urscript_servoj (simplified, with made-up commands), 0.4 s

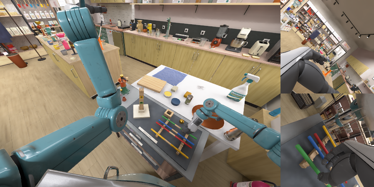R joints 51 42 -67 70 99 -80 -136, 428 -253 74, 27 19 -94, -82 56 -12, 20, tips 15 29 124, 24 64 125, 6 64 125. L joints 56 -20 5 116 -43 -71 86, 569 268 656, 99 -15 5, -15 -99 0, 96, tips 15 12 123, 21 -106 124, 4 -106 125. Torso joints 510. Base. Camera 102 10 672, 72 9 -69, 13 -99 0
right: servoj([0.8825, 0.7390, -1.1728, 1.2160, 1.7312, -1.3902, -2.3711])
right: rq_move(202)
right: set_thumb([0.015, 0.029, 0.124])
right: set_index([0.024, 0.064, 0.125])
right: set_middle([0.006, 0.064, 0.125])
left: servoj([0.9765, -0.3563, 0.0901, 2.0175, -0.7430, -1.2316, 1.4975])
left: rq_move(0)
left: set_thumb([0.015, 0.012, 0.123])
left: set_index([0.021, -0.106, 0.124])
left: set_middle([0.004, -0.106, 0.125])
set_torso([0.510])
set_base([0.000, 0.000, 0.0000])

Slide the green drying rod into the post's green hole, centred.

right: servoj([0.8673, 0.7017, -1.1759, 1.1522, 1.7193, -1.3730, -2.4065])
right: set_thumb([0.015, 0.029, 0.125])
right: set_middle([0.007, 0.064, 0.126])
set_base([0.000, 0.000, -0.0001])
